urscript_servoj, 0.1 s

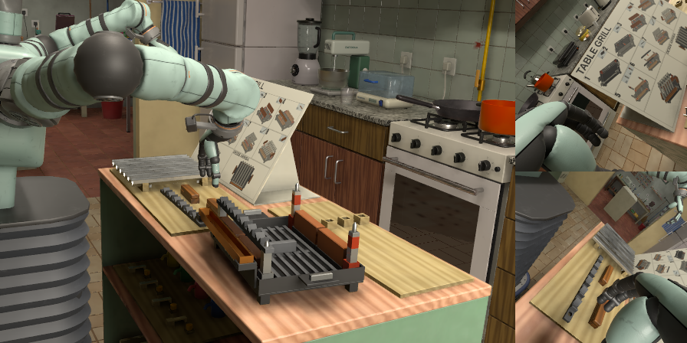R joints 68 104 -67 121 -65 65 99, 371 -296 1010, 0 -1 -100, 12 99 -1, 61, tips 13 3 104, 18 76 105, 3 75 105. L joints 51 84 -18 99 120 -90 28, 509 370 1117, 0 -1 -100, -90 44 0, 40, tips 13 -13 104, 18 -65 105, 3 -66 105. Torso joints 249. Base. Camera -73 -1350 1340, 44 86 -27, 89 -45 4
servoj([1.1928, 1.8075, -1.1713, 2.1034, -1.1258, 1.1311, 1.7285]) # right
rq_move(63) # right
set_thumb([0.013, 0.003, 0.104]) # right
set_index([0.018, 0.076, 0.105]) # right
set_middle([0.003, 0.075, 0.105]) # right
servoj([0.8822, 1.4735, -0.3106, 1.7204, 2.0961, -1.5770, 0.4865]) # left
rq_move(129) # left
set_thumb([0.013, -0.013, 0.104]) # left
set_index([0.018, -0.065, 0.105]) # left
set_middle([0.003, -0.066, 0.105]) # left
set_torso([0.249])
set_base([0.000, 0.000, 0.0000])

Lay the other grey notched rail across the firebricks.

servoj([1.2331, 1.6913, -1.1864, 2.1779, -1.2251, 1.0300, 1.9456]) # right
set_thumb([0.013, 0.002, 0.104]) # right
set_middle([0.003, 0.076, 0.105]) # right
servoj([0.8827, 1.4740, -0.3101, 1.7199, 2.0974, -1.5772, 0.4861]) # left
